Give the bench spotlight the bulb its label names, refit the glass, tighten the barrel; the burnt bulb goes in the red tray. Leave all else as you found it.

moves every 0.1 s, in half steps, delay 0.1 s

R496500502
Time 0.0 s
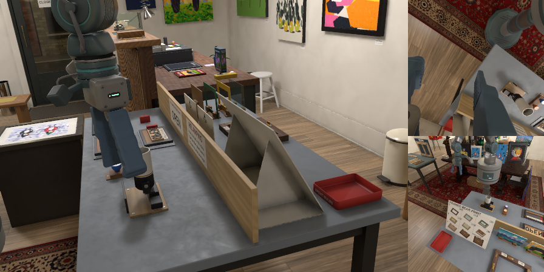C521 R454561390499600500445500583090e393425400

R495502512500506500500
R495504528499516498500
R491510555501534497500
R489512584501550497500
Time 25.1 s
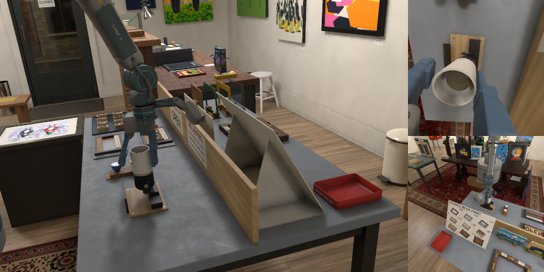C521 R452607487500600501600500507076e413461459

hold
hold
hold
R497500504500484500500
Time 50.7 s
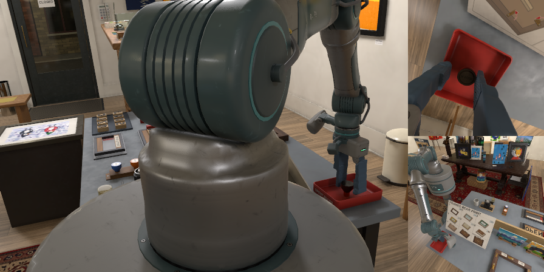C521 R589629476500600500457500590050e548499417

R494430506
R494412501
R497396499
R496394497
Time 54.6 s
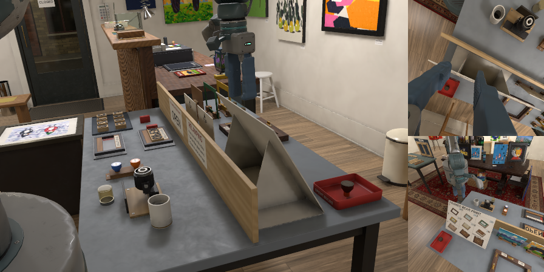C521 R511556470500600500455500589050e467455395

B450538502
B455534502
B460530502
B467525502
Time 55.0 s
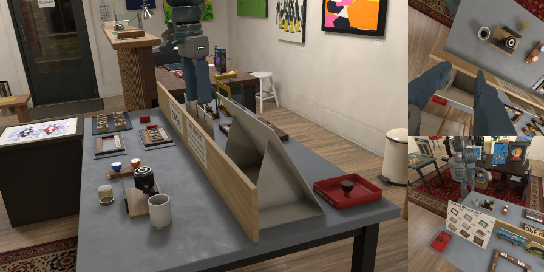C521 R486556467500600500454500589050e442456392

B474520501
B482513501
B489508500
B497505501
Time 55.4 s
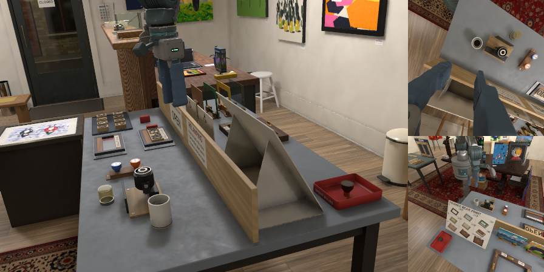C521 R473556466500600500454500589050e428456391

B503509501
B509519503
B513531504
B517542505
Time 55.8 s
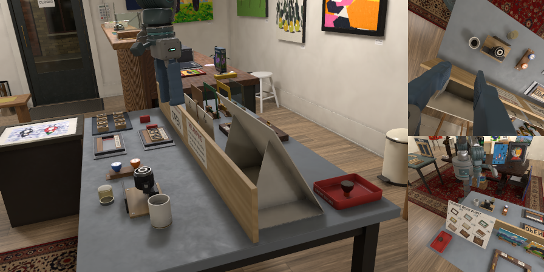C521 R471555470500600501454499589050e425456394

B520550506
B523557507
B525562508
B526566509
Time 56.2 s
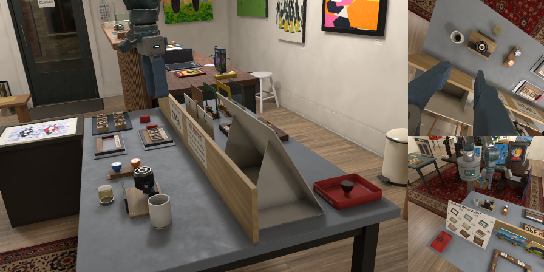C521 R458556493500600500452500588050e415456414

B526567509
B525565509
B524562508
B523556508
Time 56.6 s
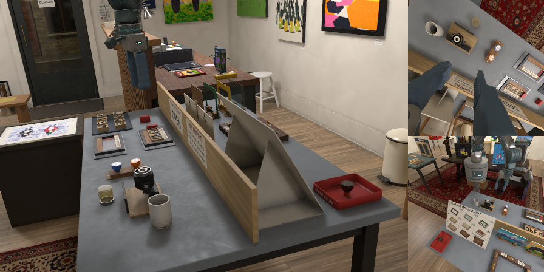C521 R442556521500600500450500587050e401456440

B520549506
B516539505
B511529504
B507518503
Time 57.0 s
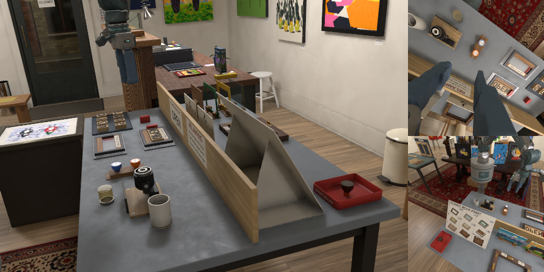C521 R430556541500600500449500586050e390455461

hold
hold
hold
hold
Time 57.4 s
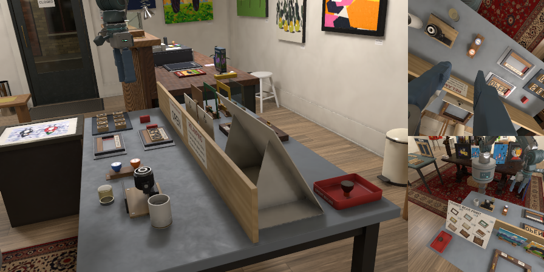C521 R429555543500600500448500586050e387455465

hold
hold
hold
hold
R500518496500502500500
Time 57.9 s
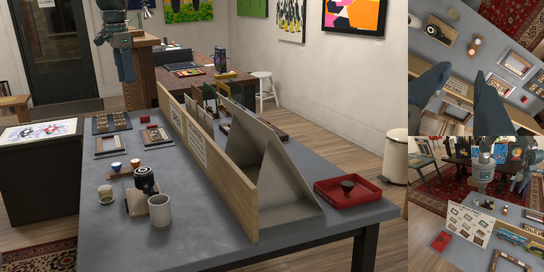C521 R429556544500600500448500586050e387455465

R499540494500506500500
R498570492500510500500
R498590492500512500506
R498604492500514500500
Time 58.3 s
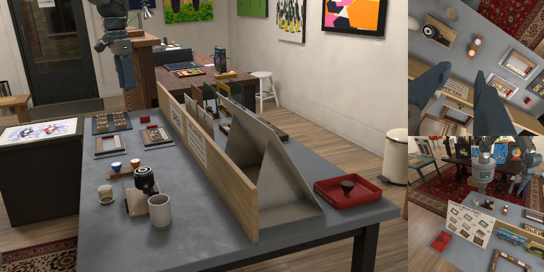C521 R428563543500600500451500587050e388458467

R497608490500514500500
R497606490502516499500
R499606489502516499500
R499606489502514499500
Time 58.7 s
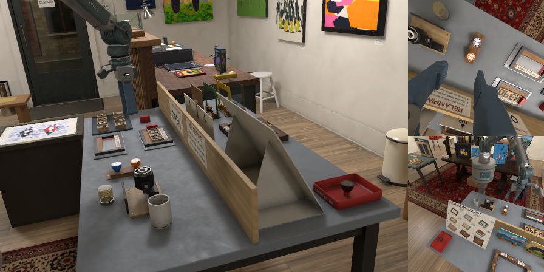C521 R428584542500600499460500592056e390468471

R500608491502514499500
R498606492502512499500
R499600494500510500500
R499580494500506500500
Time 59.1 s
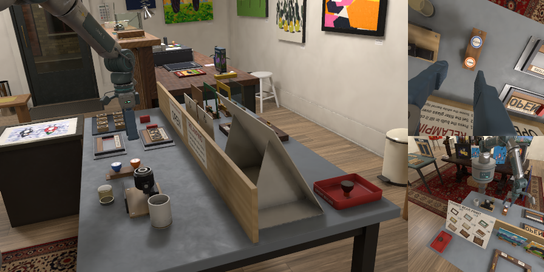C521 R428606541500600500470500595056e393481476

R500556496
R500528496
hold
hold
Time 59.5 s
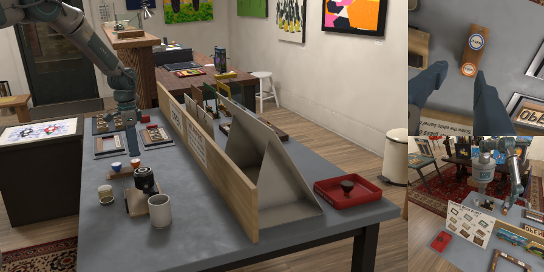C521 R428618540500600499472501596056e394490478

hold
R499500498
hold
R501498497
R503498496
hold
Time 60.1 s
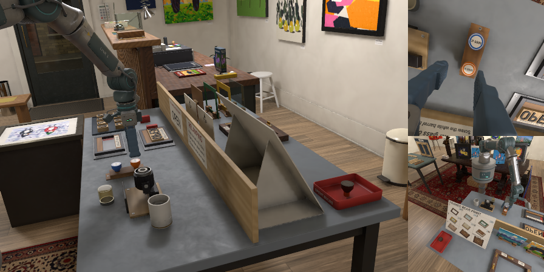C521 R428618540500600500472500596056e394490478

hold
hold
R498518501
R498536501502502499500
R497550499
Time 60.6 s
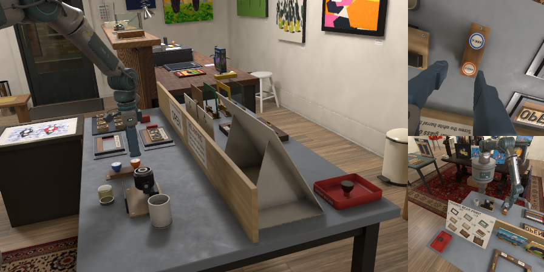C521 R428618540500600500472500596056e394490478

R500548496
R501536493
R503524489
hold
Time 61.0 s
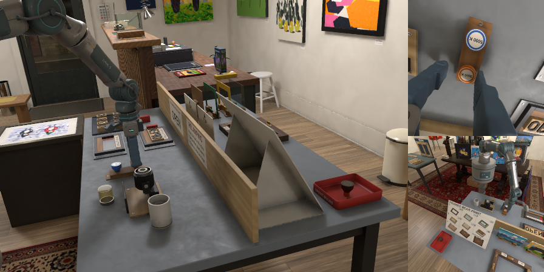C521 R428628540500600500473500596056e395498479

hold
hold
R501500497500500500466
hold
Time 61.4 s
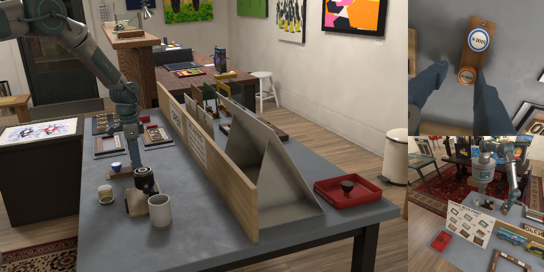C521 R428629539500600500473500596056e395498479

hold
R498502496
hold
hold
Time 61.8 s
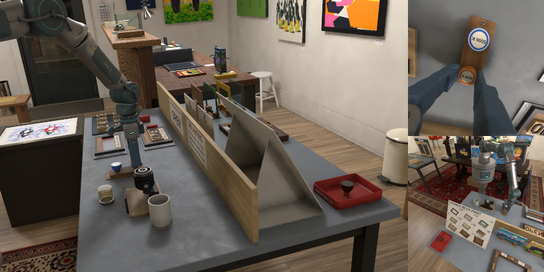C521 R428629539500600500473500596033e395498479

hold
hold
R499486498
R499468498
R499444498
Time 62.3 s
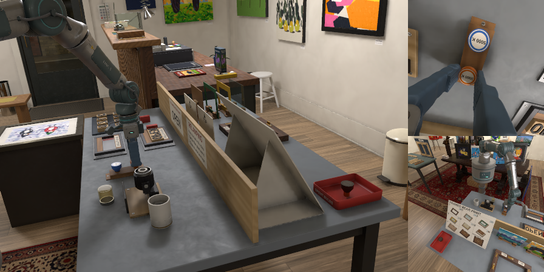C521 R428627539500600500473500596033e395498479

R502432495
R505422484
R510422465
R519436439
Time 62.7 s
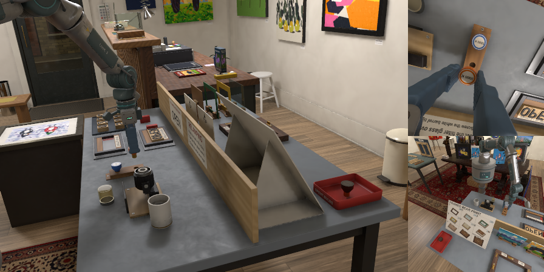C521 R429614538501600501473500596033e395486477

R527454417
R532466405
R531468403
R531470403
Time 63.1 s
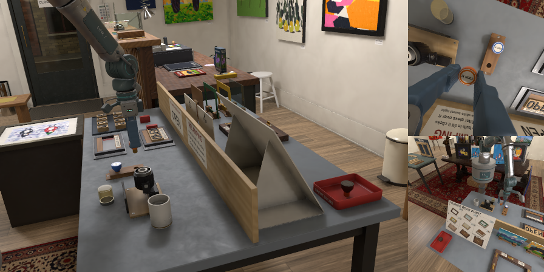C521 R434604522500600501473499596033e398471469

R531470403
R532470405
R530472406
R528484414
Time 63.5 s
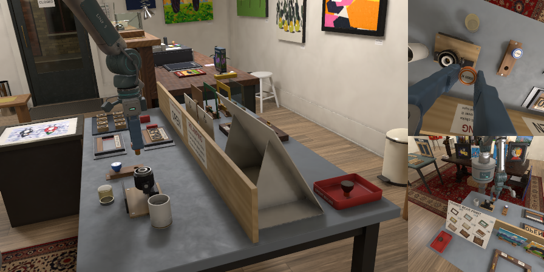C521 R440598503500600501473499596033e402459458

R522502428
R513522457
R505532479
R501526493
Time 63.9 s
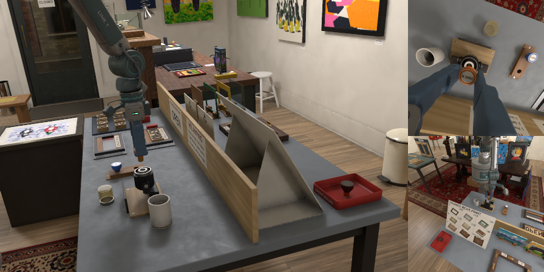C521 R444599490500600501473499596033e406455451

hold
hold
R497498499
hold
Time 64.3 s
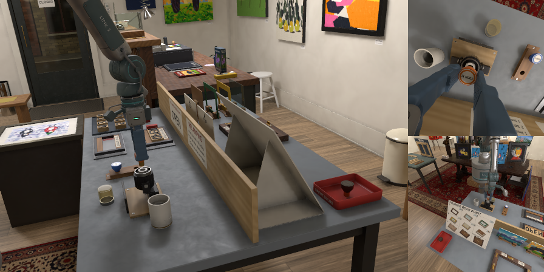C521 R444601490500600500473500596033e408457452

hold
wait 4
R500510496
R500518496500498500500
R500526496
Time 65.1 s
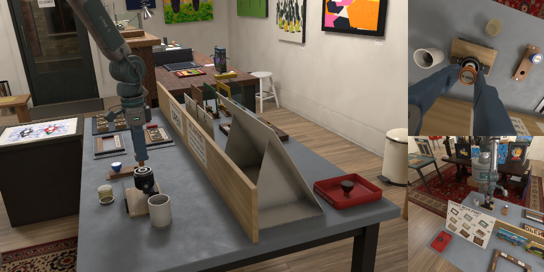C521 R444602490500600500473500596033e408458452

R499526498
R497526499
R496526500
R496528500
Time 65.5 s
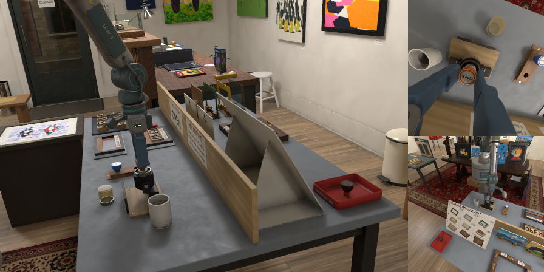C521 R444607490500600500472500596033e409461454

R496532500
R496532500
hold
R497530499504500503500
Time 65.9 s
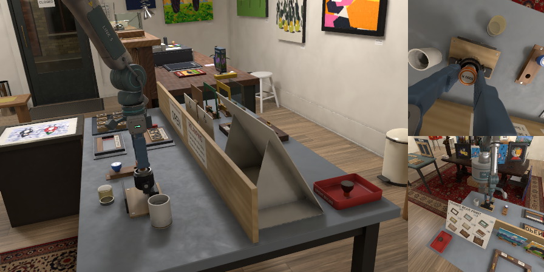C521 R444607490501600499472502596033e409463455

hold
R497522499
R496514497
R496504497
R496498497
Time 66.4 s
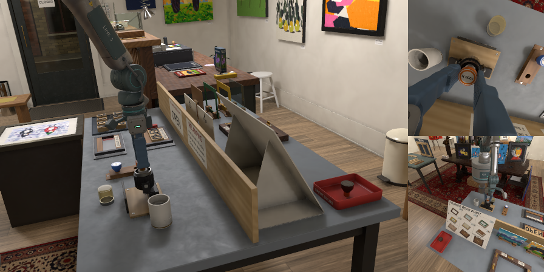C521 R444607490501600499473502596033e409463455

R497496499
hold
hold
R497496499503500501523
hold
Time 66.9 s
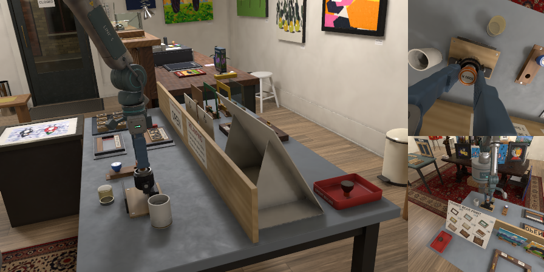C521 R444607490501600499473501596033e409462455

hold
hold
hold
hold
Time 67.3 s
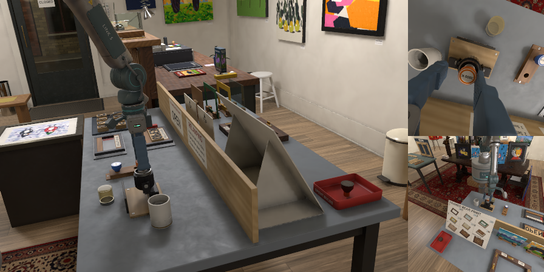C521 R444606490500600500473500596056e409461454

R497498499
R496490502
R496474505
R497458504
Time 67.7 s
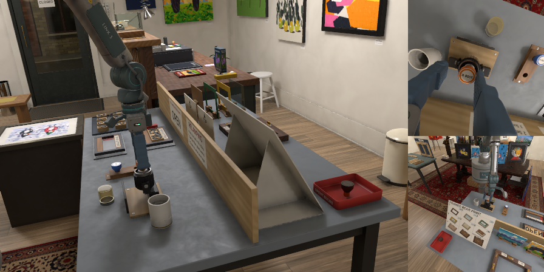C521 R444605490500600500473500596056e409461454

R492448502
R479448500
R455470502500500500504
R429508503
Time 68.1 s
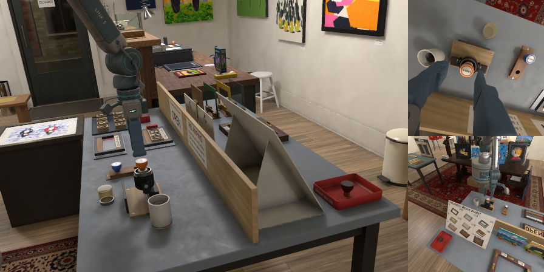C521 R441595491500600500473500596056e405454451

R411542504
R402556504
R404562505
R411568504
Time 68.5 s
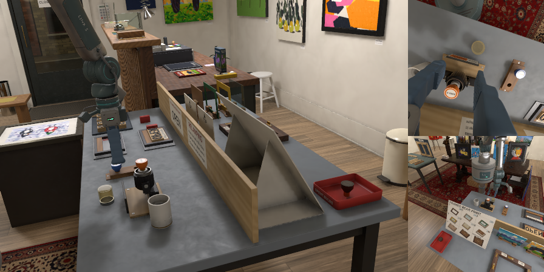C521 R424603492501600500473501596060e398453457

R432568501501500502500
R461560499
R486542499
R497520499
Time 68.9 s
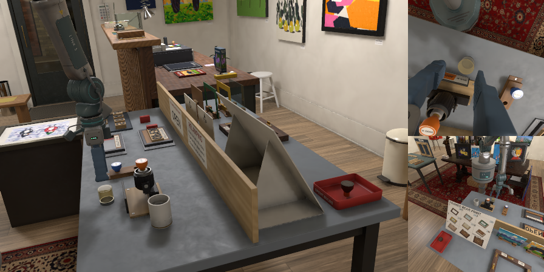C521 R412615493500600500473500596060e395461465

hold
hold
hold
hold
R500522496
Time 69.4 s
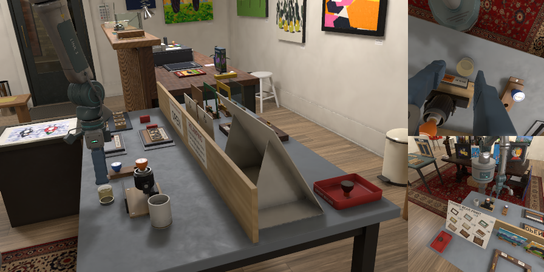C521 R412616493500600500473500596060e395463466

R502542495
R501558493
R502556495
R501544493
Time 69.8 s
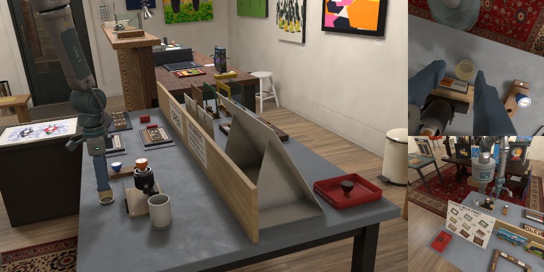C521 R413623492500600500473500596060e397469468

R501528490
R501514493
hold
hold
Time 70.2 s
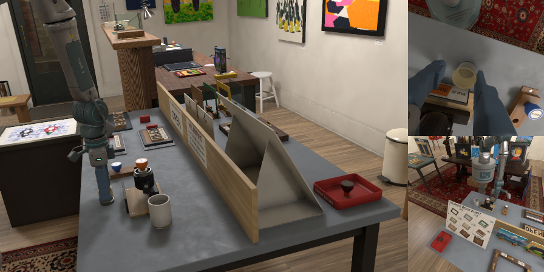C521 R413630491500600500473500596060e399474470

R499500498500500500476
hold
hold
hold
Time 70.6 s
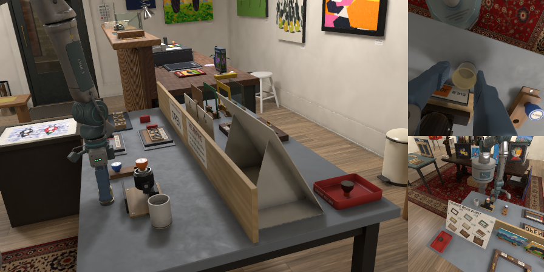C521 R413630491500600500473500596042e399474470

hold
R499500498500500500492
hold
hold
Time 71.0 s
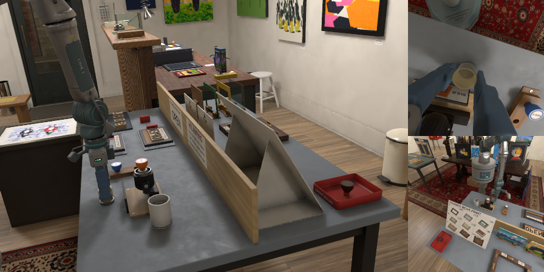C521 R413630491500600500473500596041e399474470

R500490500
R500474500
R501442497
R503414496
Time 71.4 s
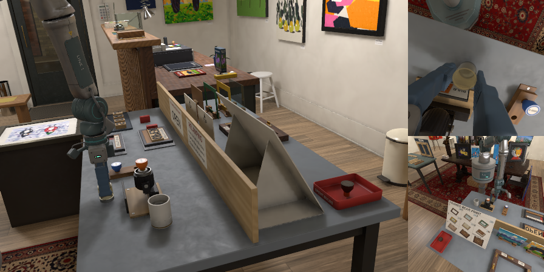C521 R413626491500600500473500596041e398472469

R512396498
R524394498
R542402497
R561412498
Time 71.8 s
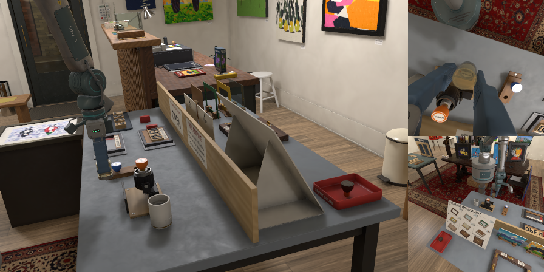C521 R416606491500600500473500596041e395456461

R581430499
R593446499
R595466498
R586484498
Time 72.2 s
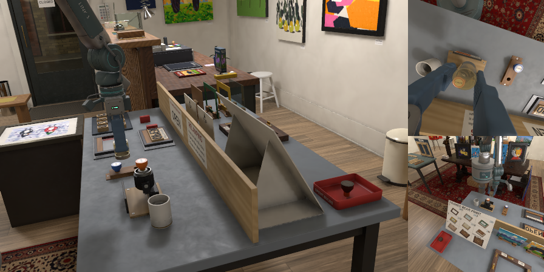C521 R433592491499600500473500596041e398449452

R558510498
R531526499501500497500
R508526498
hold
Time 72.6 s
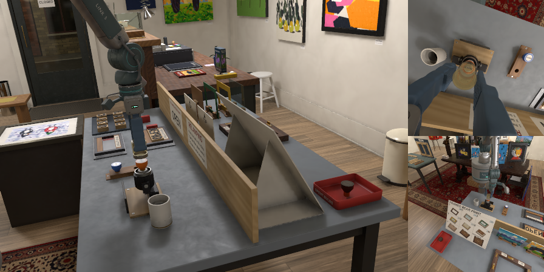C521 R444594491499600500473500596041e405452450

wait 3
R497502499
hold
R497502499
R497502499
hold
hold
